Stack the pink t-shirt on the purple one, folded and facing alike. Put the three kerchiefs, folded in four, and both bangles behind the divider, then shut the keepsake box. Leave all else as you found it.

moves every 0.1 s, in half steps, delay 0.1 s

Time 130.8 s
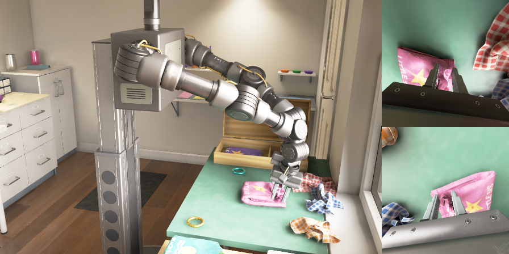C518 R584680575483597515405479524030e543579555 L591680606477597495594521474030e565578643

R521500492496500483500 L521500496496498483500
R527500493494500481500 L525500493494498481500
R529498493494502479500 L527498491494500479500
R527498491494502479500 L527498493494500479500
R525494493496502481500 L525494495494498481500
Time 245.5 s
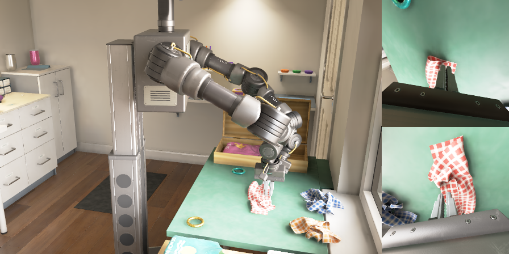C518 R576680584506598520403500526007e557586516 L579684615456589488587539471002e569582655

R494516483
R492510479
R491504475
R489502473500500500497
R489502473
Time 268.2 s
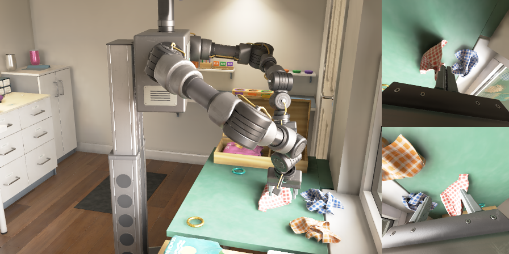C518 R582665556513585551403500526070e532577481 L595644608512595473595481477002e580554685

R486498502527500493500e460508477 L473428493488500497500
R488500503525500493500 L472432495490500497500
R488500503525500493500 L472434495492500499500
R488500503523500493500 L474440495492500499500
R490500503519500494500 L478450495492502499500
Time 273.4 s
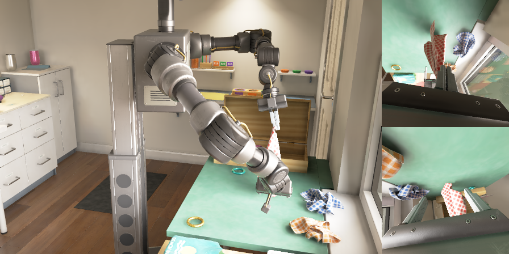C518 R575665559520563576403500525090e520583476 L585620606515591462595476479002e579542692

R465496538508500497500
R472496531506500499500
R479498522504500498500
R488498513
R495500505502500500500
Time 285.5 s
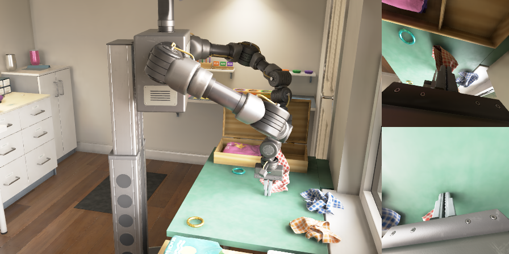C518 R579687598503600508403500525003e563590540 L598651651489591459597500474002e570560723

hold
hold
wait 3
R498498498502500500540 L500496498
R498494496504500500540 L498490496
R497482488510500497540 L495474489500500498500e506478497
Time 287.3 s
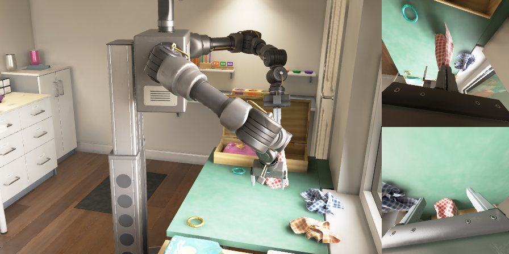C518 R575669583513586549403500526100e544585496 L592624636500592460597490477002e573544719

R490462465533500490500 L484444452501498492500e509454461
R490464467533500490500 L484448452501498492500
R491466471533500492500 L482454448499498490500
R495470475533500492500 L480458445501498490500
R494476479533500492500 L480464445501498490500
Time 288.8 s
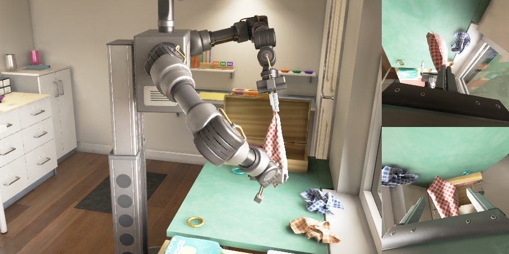C518 R572654570523547585403500526100e517584475 L584603611515591462595476480002e576527697

hold
R500500500
hold
hold
hold
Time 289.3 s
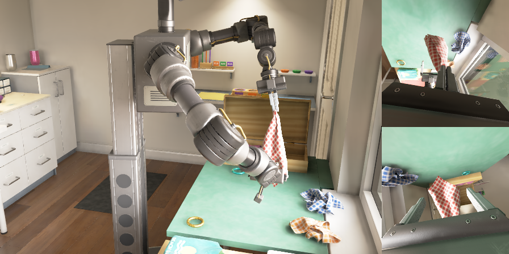C518 R572654570523547585403500526100e517584475 L584603611515591462595476480002e576527697

hold
hold
hold
hold
hold
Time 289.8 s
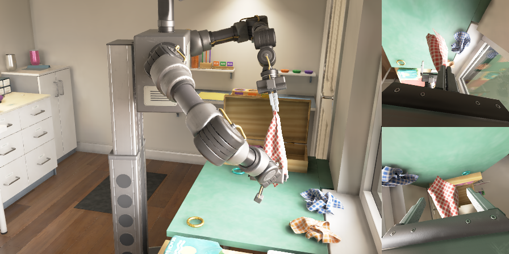C518 R572654570523547585403500526100e517584475 L584603611515591462595476480002e576527697

hold
hold
hold
hold
hold
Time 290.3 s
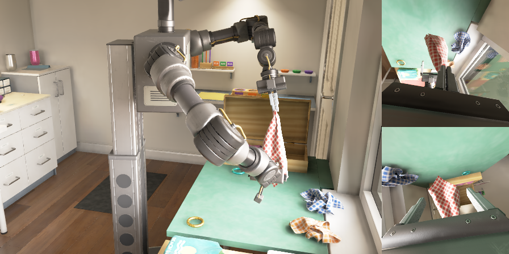C518 R572654570523547585403500526100e517584475 L584603611515591462595476480002e576527697

hold
hold
hold
hold
hold
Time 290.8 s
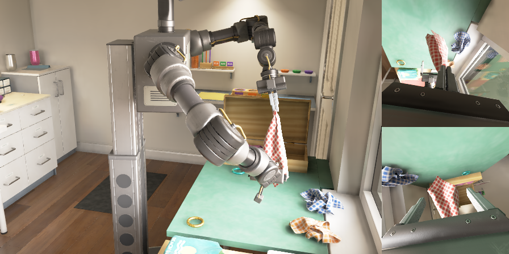C518 R572654570523547585403500526100e517584475 L584603611515591462595476480002e576527697

hold
hold
hold
hold
hold
hold
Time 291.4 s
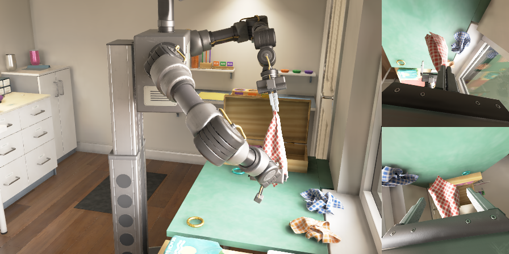C518 R572654570523547585403500526100e517584475 L584603611515591462595476480002e576527697

hold
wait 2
R500500502500502500470 L500498500500498500500
R498500504 L500498500500496502500
R495500509500508500500 L500498500497490506500
R492500513500512500500 L500500500497484510500
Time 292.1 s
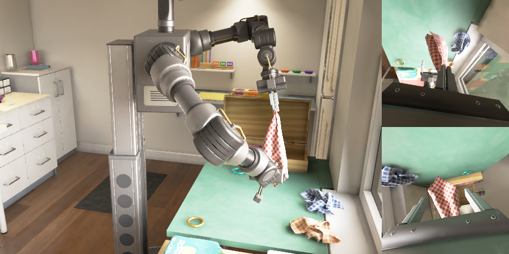C518 R571654570524547585404500527084e517584475 L584603611515591462595477481002e576527697

R488500519502518500500 L500500498496476514500
R485500522502520498500 L500498498496472516500
R483500524502522498500 L500498498496470518500
R485500522500522498500 L502498498496470518500
R485500522500522498500 L502498498496472518500
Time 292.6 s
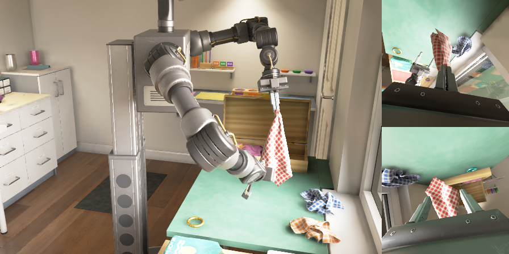C518 R568654575538546580409500542070e512588475 L584602611511592462599489504002e577529697

R485500524502522498500 L502498498496472516500e500500500
R485500524502522500500 L502498498496470516500
R485502522502520500500 L500498496494470517500
R483502522500520498500 L500498496494470517500
R485502524500522498500 L500498498496470518500
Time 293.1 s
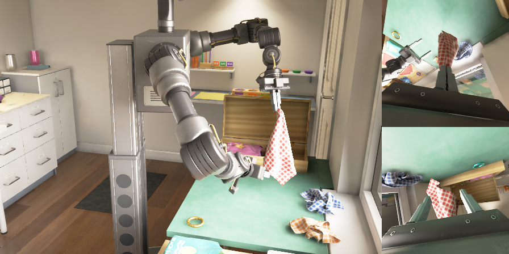C518 R565654581552545572419500559070e508595477 L585602610508592461595505530002e577530698

R485500524502522498500 L502498498496472518500
R485500522502522498500 L500500498496472518500
R483500522502522498500 L500498498496470518500
R483500522500522498500e478550536 L500498498496470516500
R483500522500522498500 L502498498496470516500
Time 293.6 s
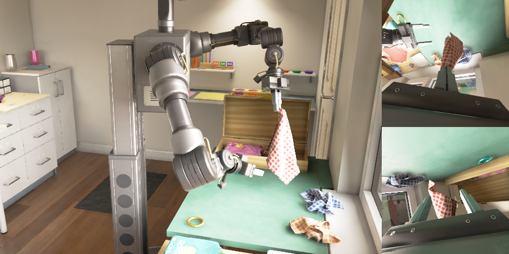C518 R560654587567543560433500574070e501609485 L585602609504591459581521555002e577533699

R485500522500520498500 L502498496494472515500
R487500521502518500500 L502498496494476515500
R488500515502516500500 L502498498497480512500
R491502509500512500500 L500500500499486508500
L500500500500492504500
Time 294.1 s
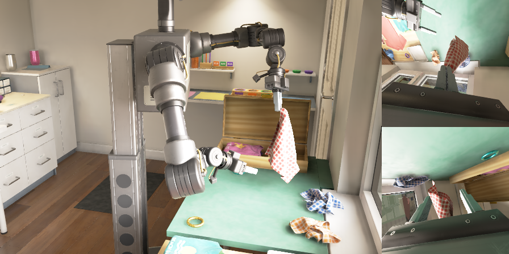C518 R557655592575543550445500583070e494620494 L586601609502590456566532568002e578536700

R500500502500502498500
R500500500
hold
hold
hold
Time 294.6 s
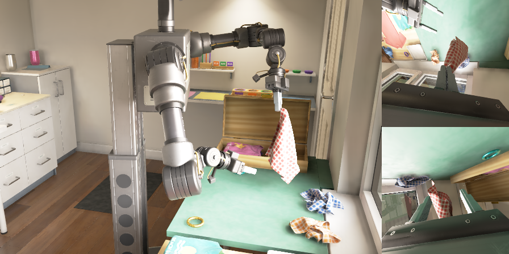C518 R557655592576542549445500584070e494621495 L586601609502590456565532569002e578536700

hold
hold
hold
hold
hold
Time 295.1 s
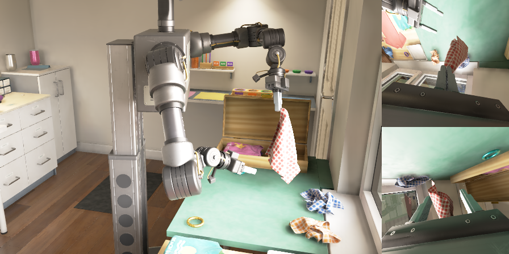C518 R557655592576542549445500584070e494621495 L586601609502590456565532569002e578536700

hold
hold
hold
hold
hold
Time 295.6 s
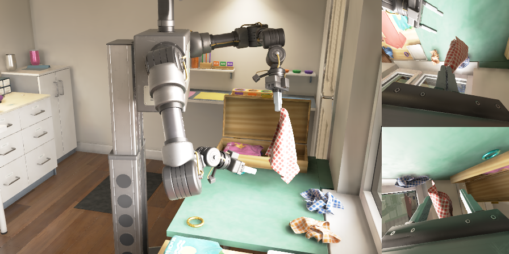C518 R557655592576542549445500584070e494621495 L586601609502590456565532569002e578536700

hold
hold
R502498502500502500460
R505496507500504498460
R512488516503508494460
R519480524505514491471
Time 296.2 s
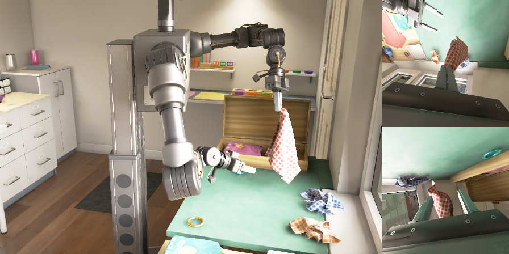C518 R557654592577542549446500584053e493622496 L586601609502590456565532569002e578536700

R526474533508520487500
R530470538508524485500
R532468538506526483500
R532468536506526483500
R532474534506522485500
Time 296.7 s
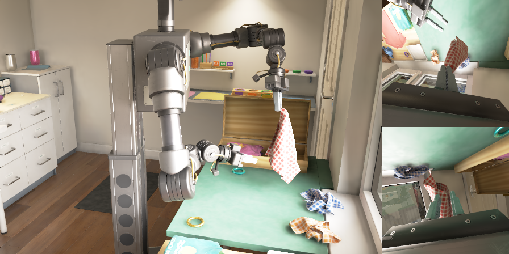C518 R564648600588530537461501592024e489634515 L586601609502590456565532569002e578536700

R531480528505518489500
R528490519503512494500e514514548
R525498511502506498500
R515500506
R508500501
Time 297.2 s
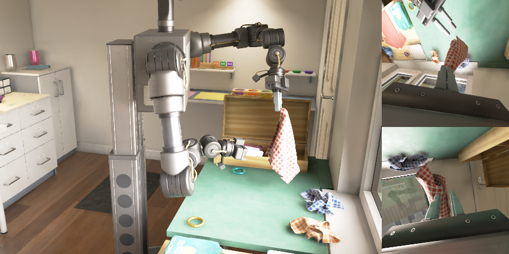C518 R571644606594521525474500597024e490640531 L586601609502590456565532569002e578536700

R502500502
hold
hold
hold
hold
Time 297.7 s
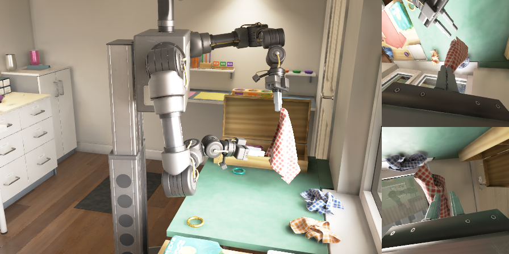C518 R573644607594521525474500597024e491640531 L586601609502590456565532569002e578536700

R502500500
R508502503500500498500
R516504504
R521506507
R523506507
R521506507
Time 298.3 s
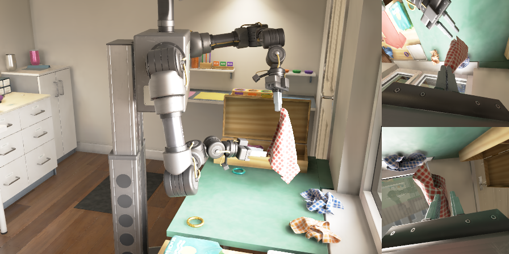C518 R575645608595520525474500597024e493640532 L586601609502590456565532569002e578536700

R517504506
R511502505
R506502503
hold
hold
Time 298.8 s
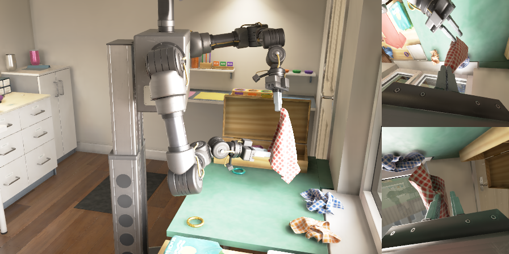C518 R579646609595521525474500597024e496639533 L586601609502590456565532569002e578536700

hold
R500500500498500500495
hold
R500500500500500500495
R500498500500500500495
hold
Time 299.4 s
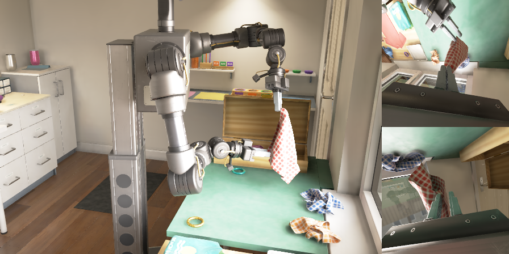C518 R579646609595521525474500597014e496639533 L586601609502590456565532569002e578536700

R500500500500500500496
hold
R500500500500500500497
hold
R500500500500500500497
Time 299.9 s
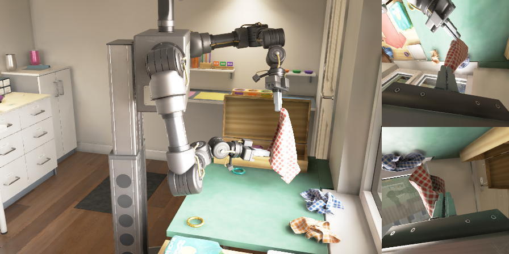C518 R579646609595521525474501597004e496639533 L586601609502590456565532569002e578536700

hold
hold
R498498498500498500500
R499496494500496502500 L500500500500502500500
R500492486497490506505 L500500502498508496500
R501486476497482512500 L501502506499512494500
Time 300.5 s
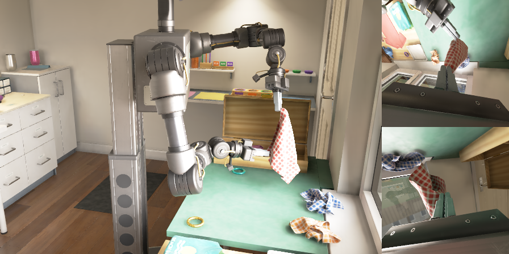C518 R579646608594521526473500596002e496639532 L586601609502590456565532569002e578536700

R500480466494476515500 L503504510499516490500e497494512
R498478462494472517500 L503504510499520490500
R497476459492470517500 L503504510499522488500
R497472459492468517500e575394374 L503504510497522490500
R498466462490468517500 L503504512497522488500
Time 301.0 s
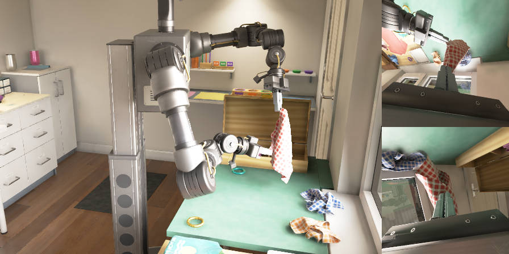C518 R579640599582535545452501588002e509622503 L586602611502589455578526556002e577536703

R500464462488470519500 L505504513499520490500
R498460466486472518500 L503502508499520490500
R498456464484472518500 L503502508499520488500
R498454464482470518500 L503502508499520488500
R500456462482470518500 L503502510499520488500
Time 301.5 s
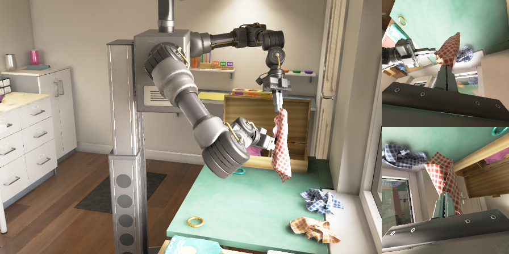C518 R579631591565550557434502575002e525594485 L587603613503589454588520542002e576536706

R500454464482472518500 L503502510499520490500
R500454466482472518500 L503504508499520488500
R500454470480472518500 L503502506499518488500
R501454476480472516500 L504502504499518488500
R500454482478472514500 L504502504499518488500
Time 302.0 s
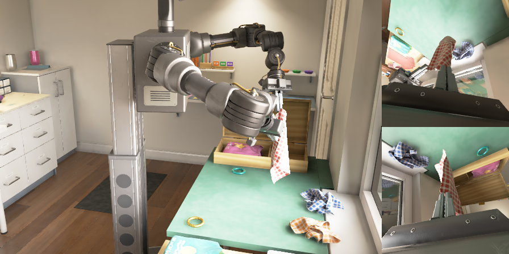C518 R579620582543567561417502556002e534565479 L588604615504588453596510526002e576537709

R502454484479472512500e532420520 L502504504499520488500
R502454484477474511500e532424520 L502504504499520488500
R502454484477474511500 L502504504499518488500
R502458486481476510500 L502502502499516488500
R502464486485480508500 L502502500499514490500
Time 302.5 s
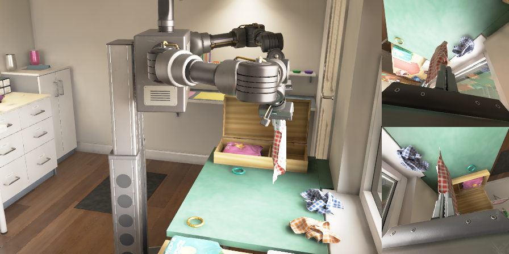C518 R579608577522581554407502536002e541546483 L589605616505587452600500510002e575537710

R501476490489488505500 L500500500499510494500
R500488496494494503500 L500500500
L500500500500502498500
hold
hold
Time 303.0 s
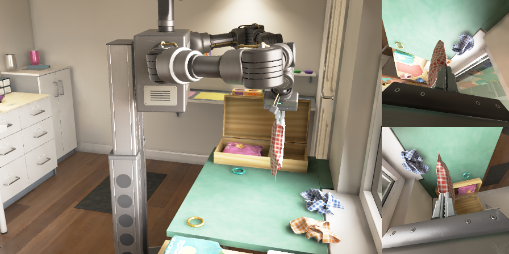C518 R579603575513586549403500526002e544539486 L589605617506587451600494503002e575537711

hold
hold
hold
hold
hold
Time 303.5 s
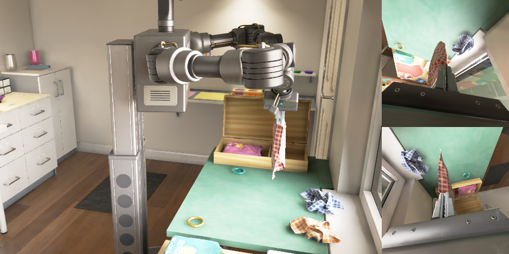C518 R579603575513586549403500526002e544539486 L589605616506587451600494502002e575537711

hold
hold
hold
hold
hold
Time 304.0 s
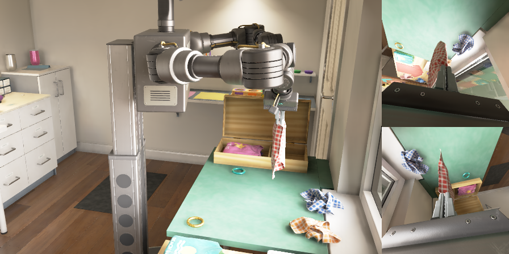C518 R579603575513586549403500526002e544539486 L589605616506587451600494502002e575537711

hold
hold
hold
hold
R498498500 L500500502500500500540
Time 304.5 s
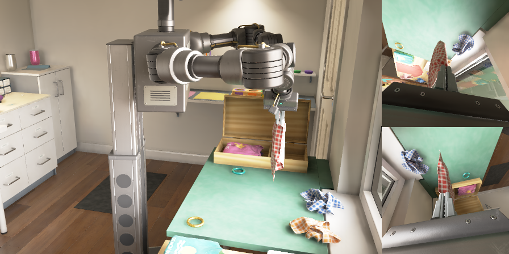C518 R579603575513586549403500526002e544539486 L589605616506587451600494502002e575537711

R498498498 L500500502500500500540
R498496496498498500500 L498498500500500500540
R499496494 L498498498500502500540
R496494485496500502500 L497500494498502502540
R491492475496500502500 L494506485496504502540
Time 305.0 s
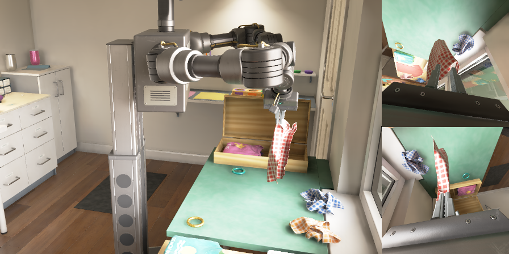C518 R579602575513587548403500525002e544539486 L589605616506587451600494502032e575537711

R485490460494500501500 L488512468492506501540e505514489
R480488447494500501500 L483516454490510501530
R477488437494500501500 L478522445488510503500
R477490437496500502500 L477530443488510503500
R482492448496500502500 L478538447486508502500
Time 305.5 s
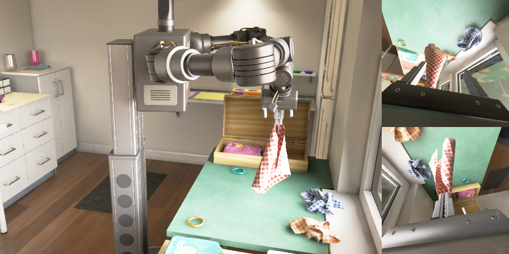C518 R575600564512589544403501526002e537537480 L586608608501583445600496496090e577542707

R485492460496500502500 L479548453485508504500
R487494470 L479554459483506506500
R489494477498498502500 L478558463483506506500
R492496479 L478560465483504504500
R492496481498500500500 L478560465483502504500e491570493
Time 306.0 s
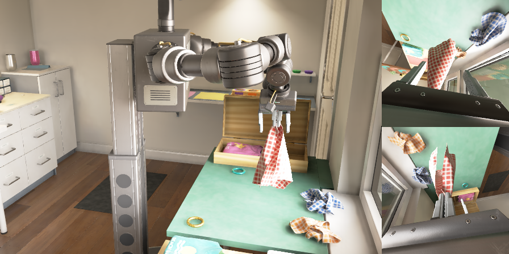C518 R571598553511590542403500525002e528536474 L580622595494574433599499489090e577562702

R495498487 L480560467483500504500e489568495
R497498494e494492497 L481558470484500502500e486568496
L481560474484498502500
L483558476482496502500
L484552480484496502500
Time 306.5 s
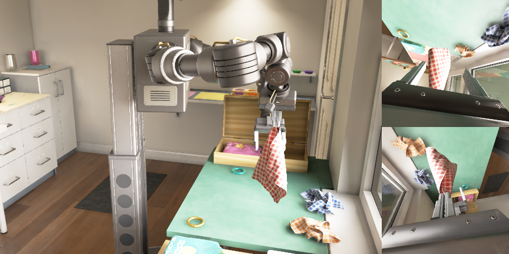C518 R571597550511591541403501525002e526535473 L575637587492564423599500490090e573580701

L488542482488496501500
L491526487492498499500
L495512493
L498504498498500500500
hold
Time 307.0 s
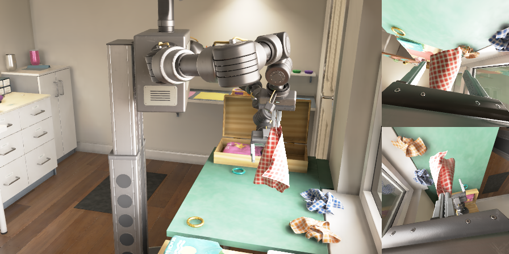C518 R570598550511591541403501525002e526535473 L573645584493557418600500491090e570588700

L500500502
hold
hold
hold
hold
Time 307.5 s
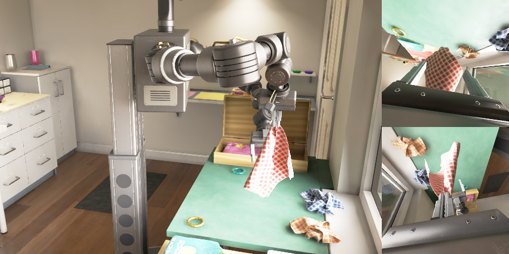C518 R570598550511591541403501525002e526535473 L573645584493557418600500491090e570588701

hold
hold
hold
hold
hold
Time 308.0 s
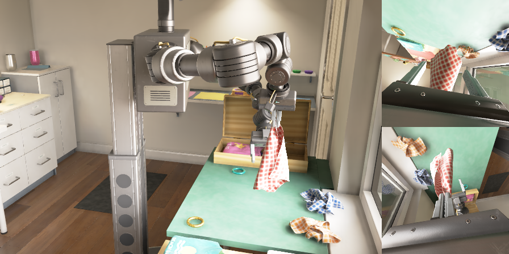C518 R570598550511591541403501525002e526535473 L573645584493557418600500491090e570588701

hold
hold
hold
hold
hold
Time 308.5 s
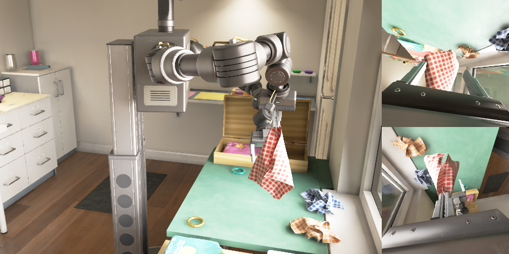C518 R570598550511591541403501525002e526535473 L573645584493557418600500491090e570588701

hold
hold
hold
hold
hold
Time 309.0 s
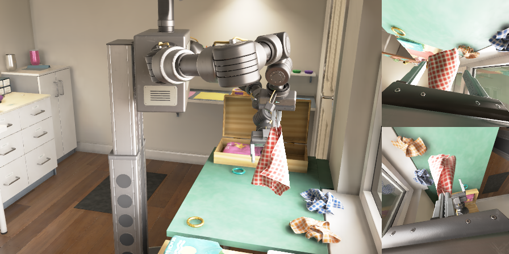C518 R570598550511591541403501525002e526535473 L573645584493557418600500491090e570588701

hold
hold
hold
hold
hold
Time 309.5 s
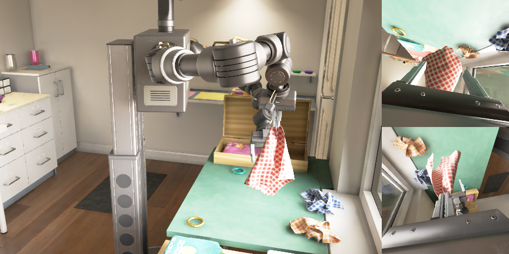C518 R570598550511591541403501525002e526535473 L573645584493557418600500491090e570588701

hold
hold
hold
hold
hold
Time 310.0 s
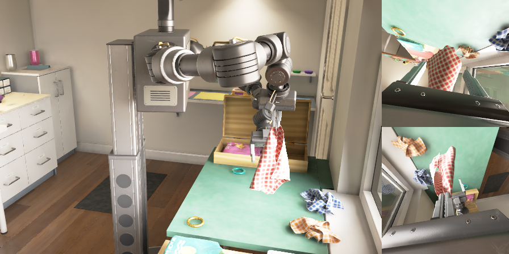C518 R570598550511591541403501525002e526535473 L573645584493557418600500491090e570588701

hold
hold
hold
hold
hold
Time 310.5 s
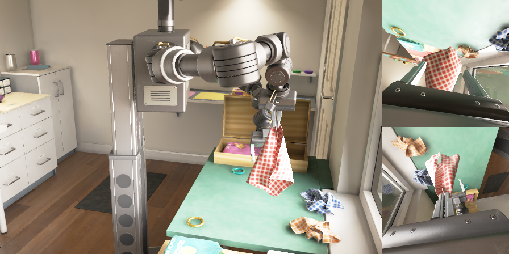C518 R570598550511591541403501525002e526535473 L573645584493557418600500491090e570588701

hold
hold
hold
hold
hold
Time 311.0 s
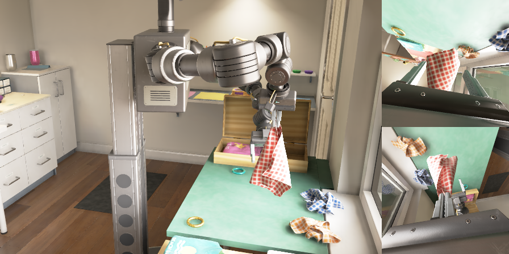C518 R570598550511591541403501525002e526535473 L573645584493557418600500491090e570588701

hold
hold
hold
hold
hold
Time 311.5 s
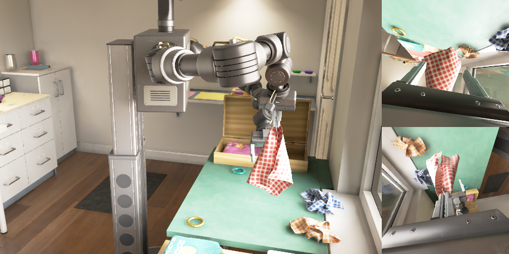C518 R570598550511591541403501525002e526535473 L573645584493557418600500491090e570588701

hold
hold
hold
hold
hold
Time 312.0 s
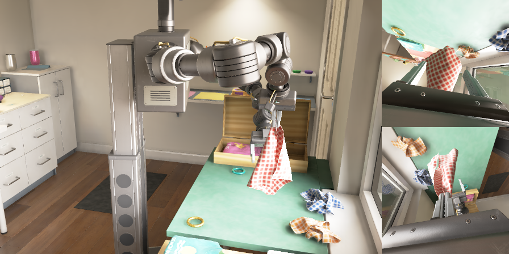C518 R570598550511591541403501525002e526535473 L573645584493557418600500491090e570588701

hold
hold
hold
hold
hold
